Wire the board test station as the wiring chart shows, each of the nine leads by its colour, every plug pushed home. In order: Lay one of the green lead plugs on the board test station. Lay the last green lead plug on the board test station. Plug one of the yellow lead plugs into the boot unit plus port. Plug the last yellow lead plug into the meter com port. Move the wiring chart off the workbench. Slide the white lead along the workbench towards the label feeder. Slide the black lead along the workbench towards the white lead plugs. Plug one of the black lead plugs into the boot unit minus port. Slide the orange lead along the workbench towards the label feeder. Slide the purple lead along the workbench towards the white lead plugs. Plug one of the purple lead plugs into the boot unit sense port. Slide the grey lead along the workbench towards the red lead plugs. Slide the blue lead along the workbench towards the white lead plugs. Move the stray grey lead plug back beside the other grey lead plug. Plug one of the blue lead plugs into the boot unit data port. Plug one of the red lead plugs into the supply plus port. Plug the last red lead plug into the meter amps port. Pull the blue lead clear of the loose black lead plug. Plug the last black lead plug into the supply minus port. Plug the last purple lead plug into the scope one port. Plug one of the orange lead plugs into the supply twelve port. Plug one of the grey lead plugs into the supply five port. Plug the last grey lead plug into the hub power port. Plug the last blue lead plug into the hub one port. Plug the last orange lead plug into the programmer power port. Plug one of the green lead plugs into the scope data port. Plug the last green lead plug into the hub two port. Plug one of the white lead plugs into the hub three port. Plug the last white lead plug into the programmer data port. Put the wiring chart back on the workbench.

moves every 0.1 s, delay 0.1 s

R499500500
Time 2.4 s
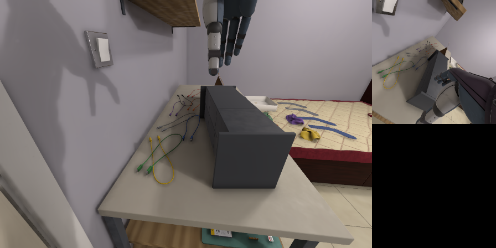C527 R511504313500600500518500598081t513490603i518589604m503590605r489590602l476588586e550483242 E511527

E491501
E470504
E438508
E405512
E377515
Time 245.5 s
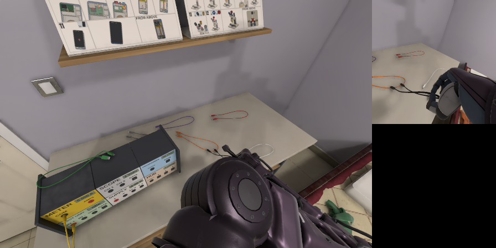C544 R552637340475591532579500561000t515531590i517543591m505537556r492535550l482534545e579590252 E435544

hold
hold
hold
hold
hold
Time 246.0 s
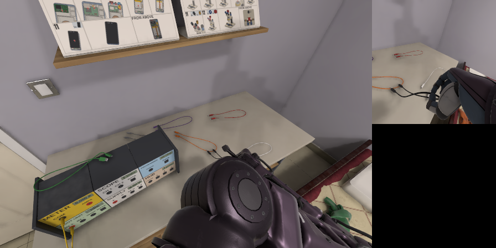C544 R552637339475591532579500561000t515531590i517543591m505537556r492535550l482534545e578590252 E435544

hold
hold
R491517497500495500500
R483535495500490500500
R478547494500487500500e488517496
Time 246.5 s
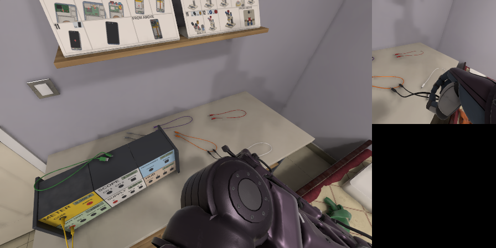C544 R551639339475591532578500563000t515531590i517543591m505537556r492535550l482534545e577591251 E435544

R479548494500485500500e490514499
R479548494500483500500e491513502
R481549494500483500500e491514504
R483550495500484500500e491515508
R486549496500485500500
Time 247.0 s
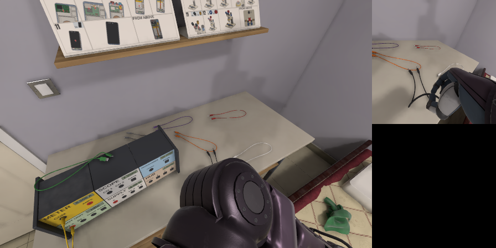C544 R541663336467591524559500581000t515531590i517543591m505537556r492535550l482534545e572599251 E435544

R491545497500488500500
R495539498500492500500
R498532499
R499524500
R499514499
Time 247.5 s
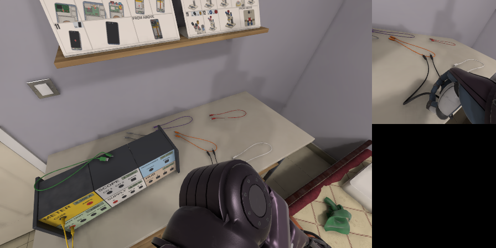C544 R537686335463591518544500590000t515531590i517543591m505537556r492535550l482534545e564608255 E435544

R499505499
hold
hold
hold
hold
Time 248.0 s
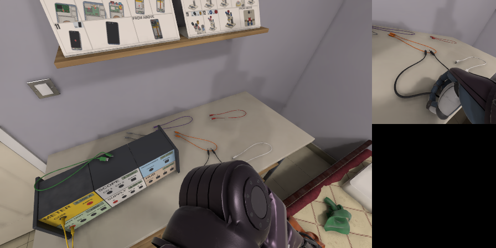C544 R537688335463591518544500590000t515531590i517543591m505537556r492535550l482534545e563609255 E435544

Rt500501499i500501499m500500501r500499501l501500501
Rt499495500i498508500m500499504r500500502l501499503
Rt499492501i498513500m500500505r500498504l500499503
Rt499491502i498512501m500500505l500500503
Rt500495500m500500502r500499503l500500502
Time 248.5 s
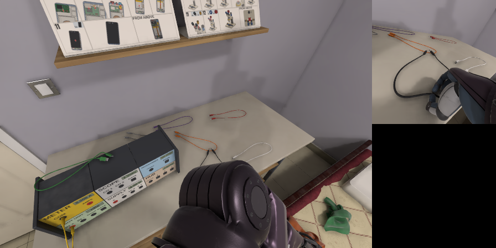C544 R537688335463591518544500590007t514526591i515553591m505537560r492534553l482533548e563609255 E435544

Ri500502500m500500502
Rl500500501
Rr500500501
hold
R499499500
R499497500
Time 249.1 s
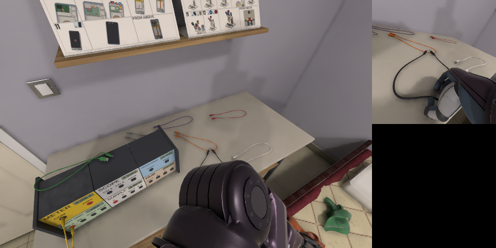C544 R537688335463591518544500590012t514522590i515557591m505537563r492534555l482533550e563609255 E435544

R499492500
R499479500
R499468500
R499474499e516484501
hold
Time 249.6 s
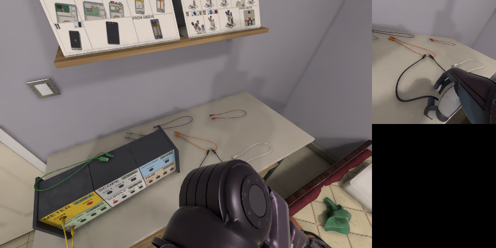C544 R537679335464591518544500590012t514522590i515557591m505537563r492534555l482533550e569604254 E435544

hold
hold
hold
hold
hold
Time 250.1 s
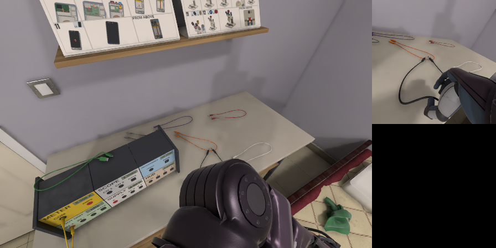C544 R537678335463591518544500590012t514522590i515557591m505537563r492534555l482533550e569603255 E435544

hold
R497481497500502501500
R495464498501505501500t500503499i500497499m500500499r500500499l500500499
R501466515502510502500t500501500i500499500m499500500r499500500l501500500
R508482537502514503500t500503499i500497499m500500499
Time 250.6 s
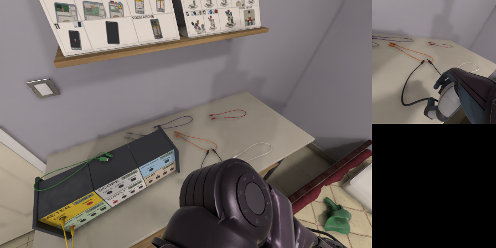C544 R537671334463591519547500588011t514523590i515556591m505537562r492534555l482533550e571600253 E435544

R512495552503516504500t500499501i500501501m500500501r500500501l500500501e493516534
R514501556503518504500e488519537
R514504554504518504500
R514505553504518503500
R514510551504517503500
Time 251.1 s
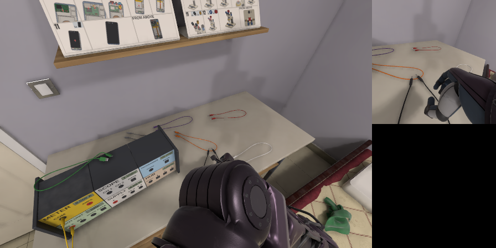C544 R542668357464587533568500573011t514523591i515556592m505537563r492533556l482533550e567607266 E435544

R513516548504516502500e471520539
R509526533503512501500e471518530
R503531516502507500500e473516519
R500524503
hold
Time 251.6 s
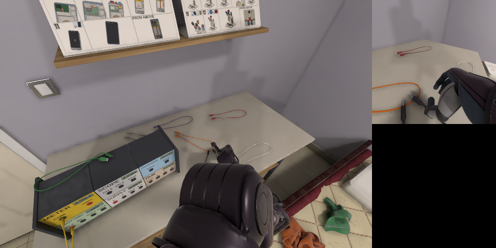C544 R548677377469584545583500556011t514523591i515556592m505537563r492534556l482533550e554617281 E435544

R499502498500501500500
hold
hold
R491505508500503499500
R485510516500506499500
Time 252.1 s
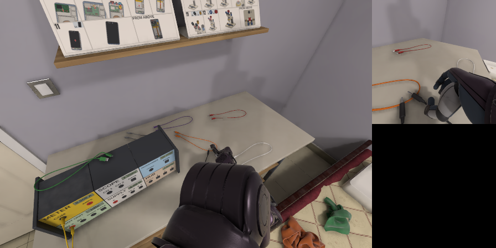C544 R548680377470584546584500555011t514523591i515556592m505537563r492534556l482533550e552618282 E435544

R484514517500508500500
R489516510500507500500
R495515504
R498512500
R500507499
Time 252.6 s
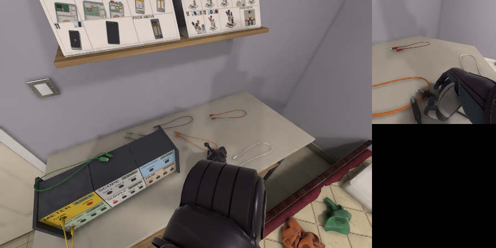C544 R543687383474584548588500547011t514523591i515556592m505537563r492534556l482533550e540622289 E435544

hold
hold
R499499500
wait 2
Rt500505500i500495500
hold
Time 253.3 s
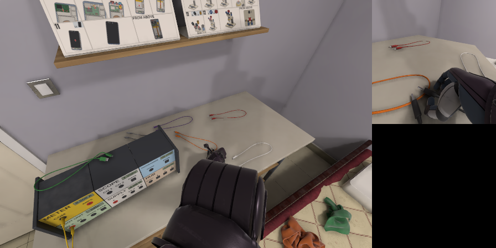C544 R543689383474584548588500547011t514523591i515556592m505537563r492534556l482533550e539622290 E435544

Ri500495500
Ri501494500
Rt500501500i501494500
Rt500501500i501494500
Rt500501498i500497497m500500499r500500499l500500499
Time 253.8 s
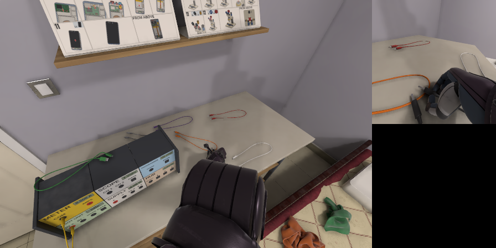C544 R543689383474584548588500547003t514527591i515548593m505537563r492534556l482533550e539622290 E435544

Rt501509494i502491493m500500497r500500498l500500498
Rt502516490i503486489r500500497l501500498
Rt503517490i503485490m500500497l501500498
Rt503517491i503484489m500500497r500500498l501500498
Rr500500498
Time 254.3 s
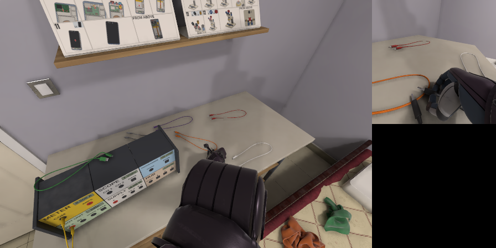C544 R543689383474584548588500547000t514529589i516546590m505537559r492533553l482533548e539622290 E435544

Rm500500497r500500498l500500498
Rr500500498l500500498
hold
Rm500500498r500500498l500500498
R499491499
R500476498
